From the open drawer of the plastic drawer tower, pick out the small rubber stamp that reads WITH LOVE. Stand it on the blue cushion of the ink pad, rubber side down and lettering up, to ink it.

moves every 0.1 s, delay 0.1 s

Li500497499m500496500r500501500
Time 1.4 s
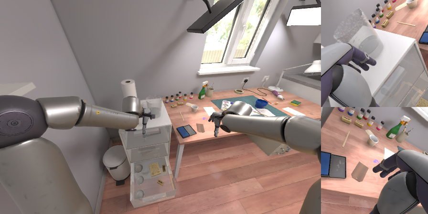C535 R583623368501600500518500598105t516488636i528615637m506616638r482616634 L478618370500600500481500402106t517512636i528385637m506384638r482384634

Li501492497m500484496r501510502
Li501493497m500484496r502516503
Li501493497m500484495r502516502
Li501492496m500487495r501516501
Li501491495m500489496r501516500
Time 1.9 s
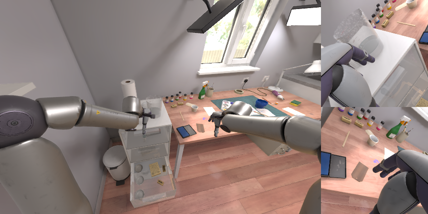C535 R583623368501600500518500598105t516488636i528615637m506616638r482616634 L478618370500600500481500402106t517512636i529376634m506366633r484400636

Li501493496m500491497r501516499
Li501493496m500493497r501516498
Li501494496m500494497r501515497
Li501494496m500494497r501515496
Li501494496r501515495
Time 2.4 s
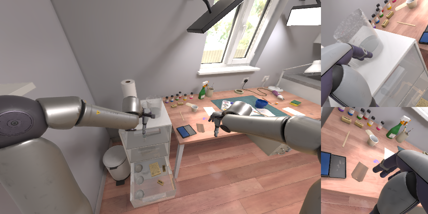C535 R583623368501600500518500598105t516488636i528615637m505616638r482616634 L478618370500600500481500402106t516512636i531365627m506352628r486425634

Li501494495m500496498r501514495
Li501494495m500496498r501514494
Li501494495r501513493
L507504496r501513492
L517510491499502499500r501512492
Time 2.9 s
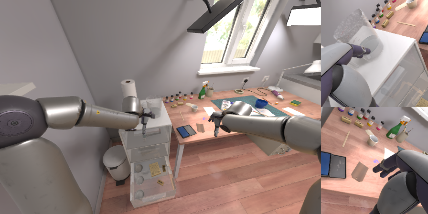C535 R583623368501600500518500598105t516488636i528615637m506616638r482616634 L479618370500600500482500402106t516512636i532355620m506346625r488447625

L527517485497503498500r501512491
L534522480497503497500r501511490
L537525478497503497500r501510490
L538528478496504497500r501509489
L535531480495503497500r500508490
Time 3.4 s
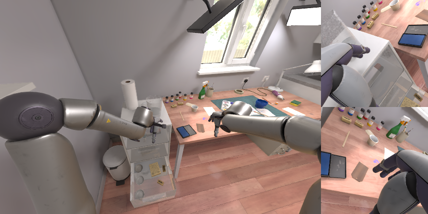C535 R583623368501600500518500598105t516488636i528615637m505616638r482616634 L495628360504600496476497403106t516513636i532354619m506346625r489465610

L532534482494502498500r500505491
L526539486493500498500r500503493
L519545490493498499500r500501496
L512550494493496500500
L508551497492495500500
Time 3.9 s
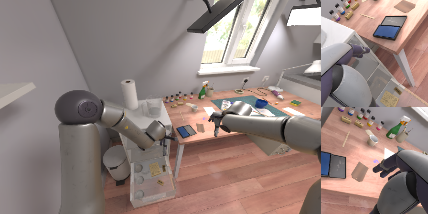C535 R583623368501600500518500598105t516488636i528615637m506616638r482616634 L509650351506599484476486404106t517512636i532354619m506346625r490472599

L504551499492495500500
L502551500493495500500
L500552500494494500500
L499552500494494500500
L498552499494494500500
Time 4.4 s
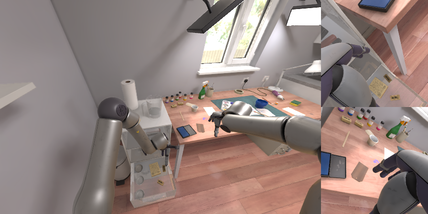C535 R583623368501600500518500598105t516488636i528615637m505616638r482616634 L511678350507596471486473405106t517512636i532354619m506346625r490472599

L497551499494494500500
L496551499495494500500
L496551499495493500500
L496551499495493500500
L495551499496494500500
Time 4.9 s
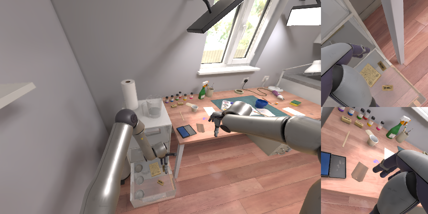C535 R583623368501600500518500598105t516488636i528615637m506616638r482616634 L510706349511592462497462408106t517512636i532354619m505346625r490472599

L495552499496494500500
L496551499496493499500
L496552500496493499500
L496552500497494499500
L498551503497494499500
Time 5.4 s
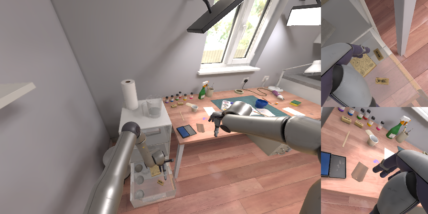C535 R583623368501600500518500598105t516488636i528615637m505616638r482616634 L508734349517588456507454411106t517512636i532354619m505346625r490472599

L499551506497493498500
L501550510498494497500
L502548515499495496500
L504546521500495496500
L505543527501495495500
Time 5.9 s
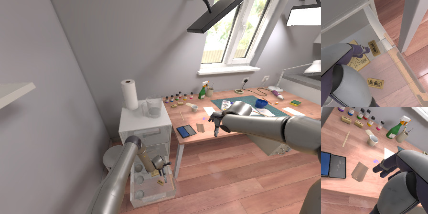C535 R583623368501600500518500598105t516488636i528615637m505616638r482616634 L509764356527584453514449415106t517512636i532354619m505346625r490472599

L506538532502496495500
L506533535503496494500
L506525532504497494500
L504518527505497496500
L502510519504498498500
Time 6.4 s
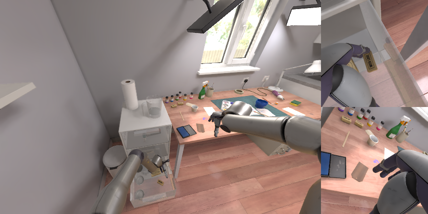C535 R583623368501600500518500598105t516488636i528615637m506616638r482616634 L512779370537583458514450415106t517512636i532354619m505346625r490472599

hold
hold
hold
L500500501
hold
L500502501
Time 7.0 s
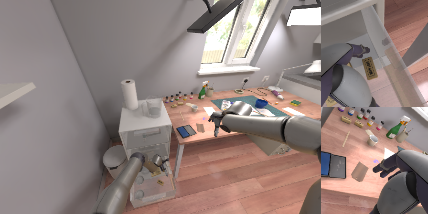C535 R583623368501600500518500598105t516488636i528615637m505616638r482616634 L513781374539583460515452414106t517512636i532354619m505346625r490472599

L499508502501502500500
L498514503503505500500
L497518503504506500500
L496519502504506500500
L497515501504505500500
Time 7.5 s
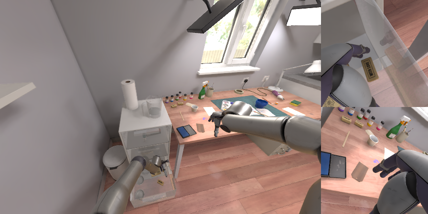C535 R583623368501600500518500598105t516488636i528615637m505616638r482616634 L512786375537584461510455411106t517512636i532354619m505346625r490472599

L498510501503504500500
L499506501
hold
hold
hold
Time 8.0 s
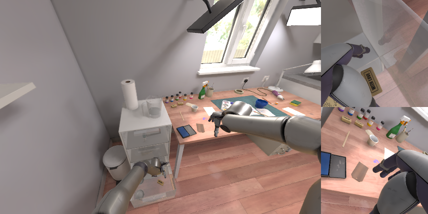C535 R583623368501600500518500598105t516488636i528615637m506616638r482616634 L511791375535586462504458409106t517512636i532354619m505346625r490472599

L500500500
L500500499
L500499495497500502500
L499497490495499503500
L499496485493500504500
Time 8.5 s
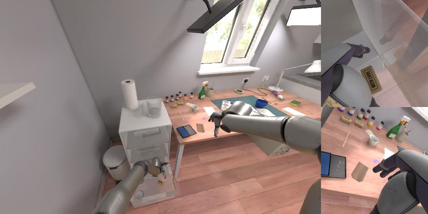C535 R583623368501600500518500598105t516488636i528615637m505616638r482616634 L510790373533586460505456410106t517512636i532354619m506346625r490472599

L499496484493501504500
L499496485495503504500
L499497487496506504500
L498498487497509503500
L496498486497510503500i500499499
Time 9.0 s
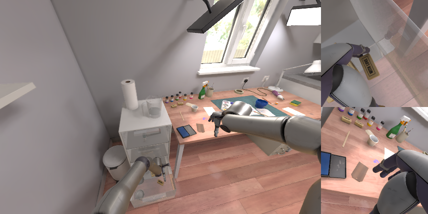C535 R583623368501600500518500598105t516488636i528615637m506616638r482616634 L509789365524584451504449414106t517512636i532354619m505346625r490472599

L495498486498511504500i500496496
L495498486498512505500i500497497
L494498486497512505500i500501501
L494498487497512504500
L493498487497512503500
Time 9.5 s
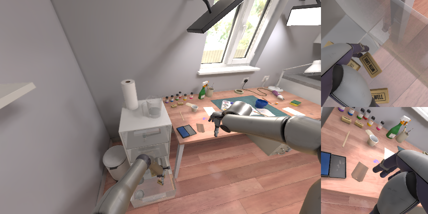C535 R583623368501600500518500598105t516488636i528615637m506616638r482616634 L505788358507583444490445417106t517512636i532351617m505346625r490472599

L494498490498510501500i500503502
L496499494i500501501
L498500498499501500500
hold
hold
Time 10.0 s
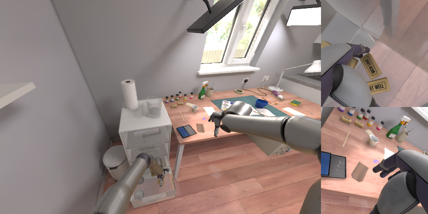C535 R583623368501600500518500598105t516488636i528615637m505616638r482616634 L503787355499581442482442420106t517512636i532354619m506346625r490472599

hold
L502494505501504499500t500497501i497525515m500531512r499481521
L503487510503509498500t500491501i495543519m500547513r496444535
L501485509503514496500t500488501i496542516m500545510
L499487505502516495500t500488500i497527505m500513502
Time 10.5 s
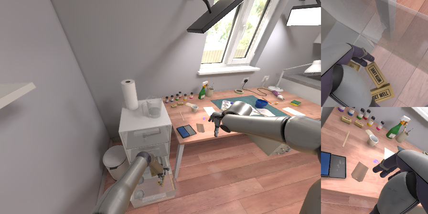C535 R583623368501600500518500598105t516488636i528615637m505616638r482616634 L504784357495583444473445421106t517506637i529384636m505381637r487439628

L497491502502516495500t500490500i499515501
L495495500503516494500t500489500i499512500
L493498500503516494500t500486500i499512500
L494500499504516495500t500488500i499511500
L495501499504516495500t500491500i500505500
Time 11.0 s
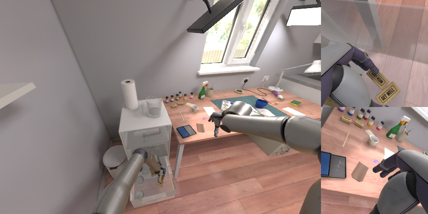C535 R583623368500600500518500598105t516488636i528615637m505616638r482616634 L501781359488586451445453431073t517488637i526411638m505385638r485416633

L496502499505516495500t500498500i500504500
L497503500506515495500t500498500
L499503500507516495500i500503500m500502501r499490500
L500503500508516495500t501486498i499508499m500506501
L501503500508516495500t500499500i500499500m500505500r500502500
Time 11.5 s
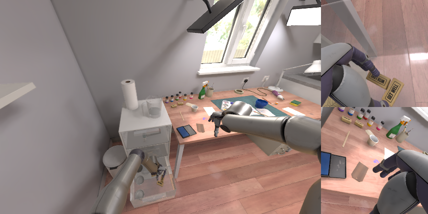C535 R583623368501600500518500598105t516488636i528615637m505616638r482616634 L499782359483592465422466448063t517482637i525417638m505386638r485411634

L501503500509516496500i500498500m500509499r500505500
L501503500510516496500m500510499
L501503499510516496500m500512500r500503500
L501503499510516496500m500512500
L502504500510516497500m500512500
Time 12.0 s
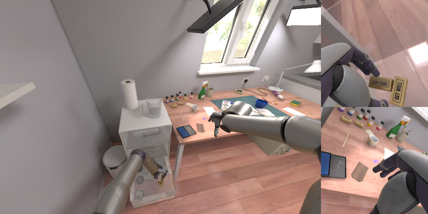C535 R583623368501600500518500598105t516488636i528615637m505616638r482616634 L500784360484598488406482471054t517481637i525417638m505402638r485415634

L502504500510516497500m500512500
L502504500511516497500t500496499i500503500m500501500
L501504500511516497500t501482497i499509499m500502500
L501504499511516497500t500501500i500499500m500504500
L501503499512515497500m500506500
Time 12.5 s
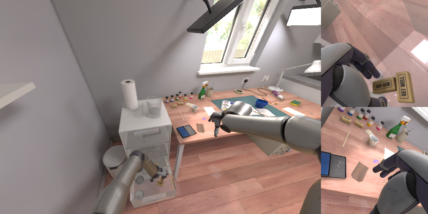C535 R583623368501600500518500598105t516488636i528615637m506616638r482616634 L501786361489599509401490495039t517472636i525422638m505410638r485416634

L501503499513514498500
L500504499512514498500
L500503499510512498500t500501500
L500502499509509499500
L500501500506505500500
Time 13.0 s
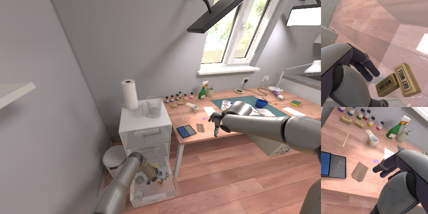C535 R583623368501600500518500598105t516488636i528615637m505616638r482616634 L502788362499595532402493518048t517481637i525417638m505416638r485416634

hold
hold
hold
L503507499499504499500
L506514497499507499500
L505518496499506499500
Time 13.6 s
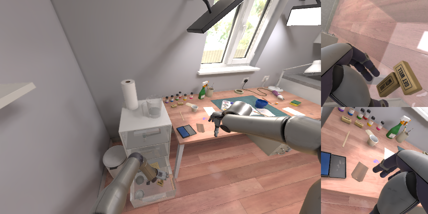C535 R583623368501600500518500598105t516488636i528615637m505616638r482616634 L503789362501594535403493523048t517481637i525417638m505416638r485416634

L504517499500504499500
L502515499
L500512499
L499506500
L500502500
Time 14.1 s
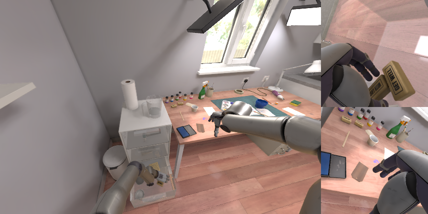C535 R583623368501600500518500598105t516488636i528615637m505616638r482616634 L504797361504594534405494529048t517481637i525417638m506416638r485416634

hold
hold
Lt500497500i500503500m500503500r500503500
Lt500495500i500505500m500505500r500505500
Lt500495500m500505500
Lt500496500i500505500m500505500r500505500
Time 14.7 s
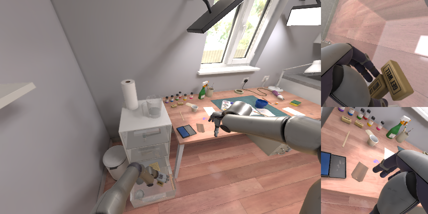C535 R583623368501600500518500598105t516488636i528615637m506616638r482616634 L504798361504594534405494529041t517478637i525420638m505419638r486419634

Lt500496500i500505500m500505500r500505500
Lt500496500i500505500m500505500r500505500
Lt500496500i500505500m500505500r500505500
Lt500496500i500505500m500505500r500505500
Lt500495500i500505500m500505500r500505500
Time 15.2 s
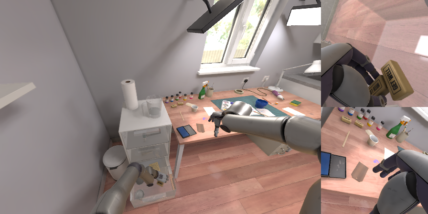C535 R583623368501600500518500598105t516488636i528615637m506616638r482616634 L504798361504594534405494529029t517472637i524427638m506427638r486427634

Lt500499500i500501500m500500499r500505500
Lt500493498i500503499m500501499
Lt501487497i500506498m500503499
Lt501483495i499509497m500504498
Lt501485496m500505498
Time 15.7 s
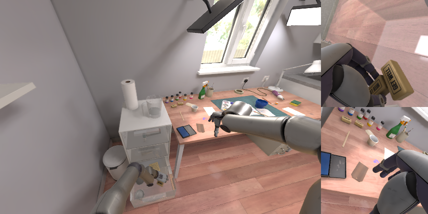C535 R583623368501600500518500598105t516488636i528615637m505616638r482616634 L504798361504594534405494529026t517470637i524428638m505428638r487432634

Lt501484496i499510497m500506498r500503500
Lt501485496
hold
L500499501
L500491502
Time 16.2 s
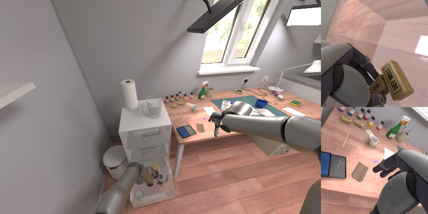C535 R583623368501600500518500598105t516488636i528615637m506616638r482616634 L504798361504594534405494529025t517470637i524428638m506428638r487433634

L499481502
L495468501499500498500
L489458498498500495500
L485452493499499492500
L484450488499498491500
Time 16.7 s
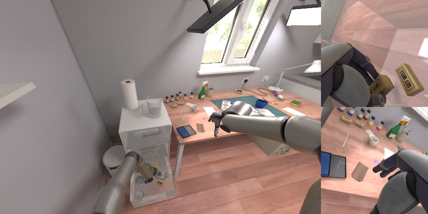C535 R583623368500600500518500598105t516488636i528615637m505616638r482616634 L501782361509594533404499529025t517470637i524428638m506428638r487434634

L486451487499497491500
L488450487499497492500
L490449489499497492500
L493448492498496493500
L497448496498496495500
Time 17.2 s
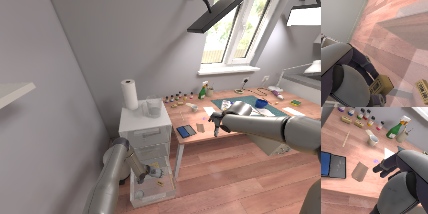C535 R583623368500600500518500598105t516488636i528615637m506616638r482616634 L495755354521592533404514523025t517470637i524428638m505428638r487434634

L502446500498497496500
L506448503498497498500
L509448506497497499500
L512449507497497500500
L513449508498497501500
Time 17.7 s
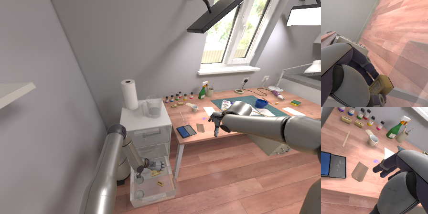C535 R583623368501600499518500598105t516488636i528615637m505616638r482616634 L497726355523592531403519516025t517470637i524428638m506428638r487434634

L515450509498497501500
L516450510497496501500
L517451510498496502500
L518450511498496502500
L518451511498496502500
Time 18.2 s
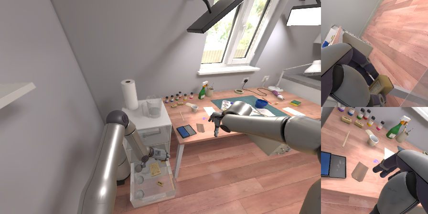C535 R583623368501600499518500598105t516488636i528615637m506616638r482616634 L505699359518594529402516509025t517470637i524428638m505428638r487434634

L519451512499496502500
L521453513499496502500
L522454515499495502500
L525455518500495502500
L527458519500495502500t500485496
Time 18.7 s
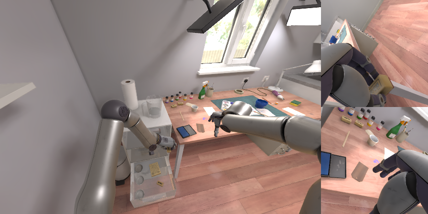C535 R583623368501600499518500598105t516488636i528615637m505616638r482616634 L516673366511595528401512500025t517470637i524428638m506428638r487434634

L529461522500494503500
L531464524500493503500
L534468526501493503500
L535472529501492503500
L535482534501491504500
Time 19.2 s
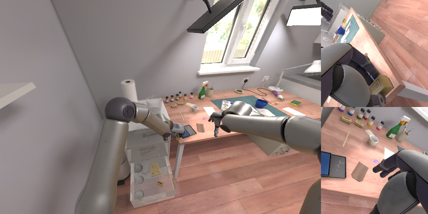C535 R583623368501600500518500598105t516488636i528615637m506616638r482616634 L533654379502596529401506488025t517470637i524428638m506428638r487434634

L534493538501489506500
L529508539501489507500
L521519538501489507500
L514522532502491505500
L509517523502494504500
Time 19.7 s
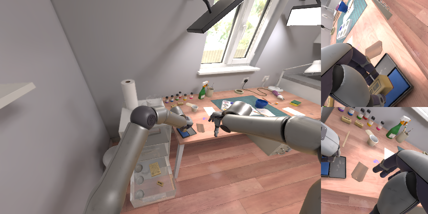C535 R583623368501600500518500598105t516488636i528615637m505616638r482616634 L548657398485595529406495467025t517470637i524428638m506428638r487434634

L504510513
L501503505501499500500
hold
hold
L500501500
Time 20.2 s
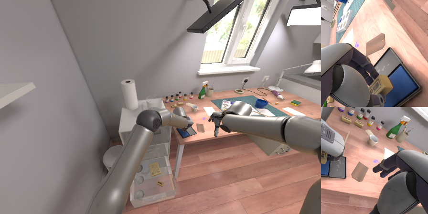C535 R583623368501600500518500598105t516488636i528615637m505616638r482616634 L549659401482594529407494464025t517470637i524428638m506428638r487434634

L500503500
L501505500
L501506499
L500506499
L500505499
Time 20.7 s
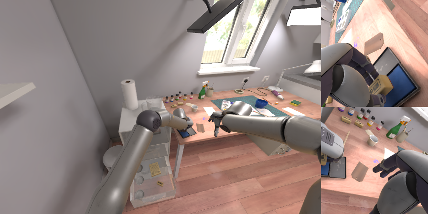C535 R583623368501600500518500598105t516488636i528615637m505616638r482616634 L549661401482594530407494464025t517470637i524428638m506428638r487434634

L500505499500501501500
L500506499
L501506499
L500506500
L500505500
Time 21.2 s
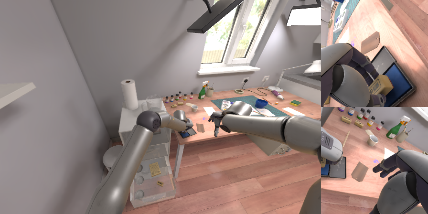C535 R583623368501600500518500598105t516488636i528615637m505616638r482616634 L549664401482594530407493465025t517470637i524428638m506428638r487434634

L500506500
L500506500
L500506500
L500505500
L500500500
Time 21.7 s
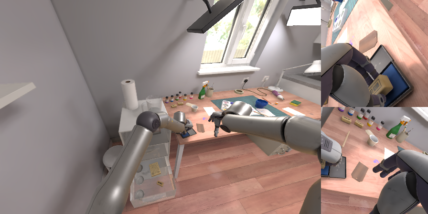C535 R583623368501600500518500598105t516488636i528615637m505616638r482616634 L549667401482594530407493465025t517470637i524428638m505428638r487435633

hold
Lr500502499
hold
hold
hold
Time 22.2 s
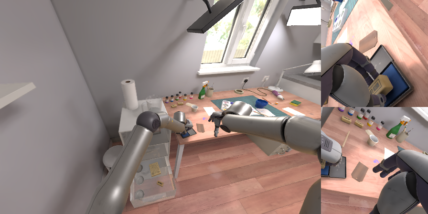C535 R583623368501600500518500598105t516488636i528615637m506616638r482616634 L549667401482594530407493465025t517470637i524428638m505428638r487435633

Lt501486497
Lt500493499i500505499m500503499r500501500
L500499500t499500500i500499500m500499500r500499500
L500498500t500501500
L500497500t500501500i500498500m500498500r500498500
L500494500t500502500i500498500m500498500r500497500
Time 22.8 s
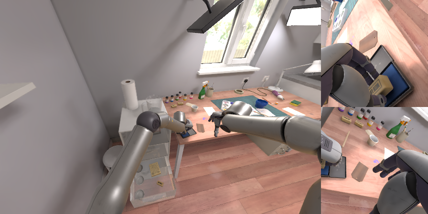C535 R583623368501600500518500598105t516488636i528615637m506616638r482616634 L549667401482594530407493465028t517472637i524427638m506427638r487434633

L500490500t500503500i500497500m500497500r500496500
L499481498t500508500i501492500m500491500r499486500
L497474496t500513500i501487500m500486500r499486501
L495467492t500514500i501485500m500485500r498482501
L492466488r499486500
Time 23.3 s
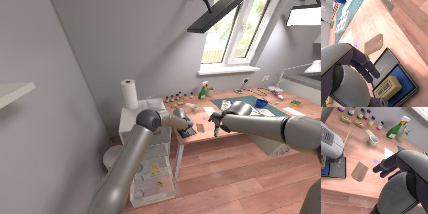C535 R583623368501600500518500598105t516488636i528615637m505616638r482616634 L549658400482594530407493465045t517479637i525419638m506418638r486422634

L490467485
L490471484
L491479486
L493488489
L497495494
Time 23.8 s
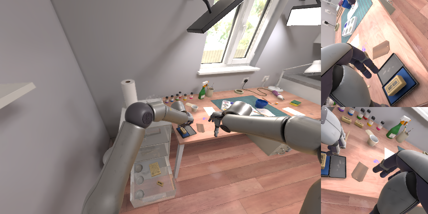C535 R583623368500600500518500598105t516488636i528615637m505616638r482616634 L544642393482594530407493465064t516489637i526408638m506408638r485408634

hold
hold
hold
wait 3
L499500500
hold
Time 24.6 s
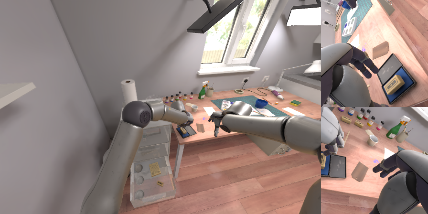C535 R583623368501600500518500598105t516488636i528615637m506616638r482616634 L543641392482594530407493465064t516489637i526408638m506408638r484408634

L500500500
hold
hold
hold
hold
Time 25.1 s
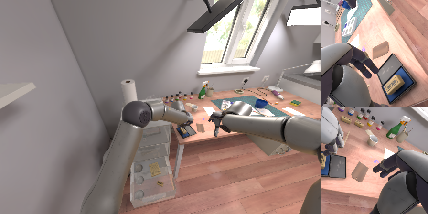C535 R583623368501600500518500598105t516488636i528615637m506616638r482616634 L543641392482594530407493465064t516489637i526408638m505408638r484408634

hold
hold
hold
hold
hold
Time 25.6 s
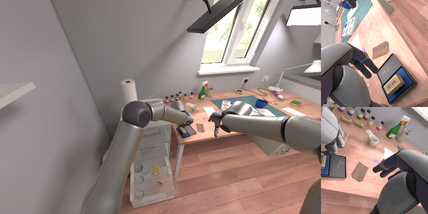C535 R583623368501600500518500598105t516488636i528615637m505616638r482616634 L543641392482594530407493465064t517489637i526408638m506408638r484408634

done
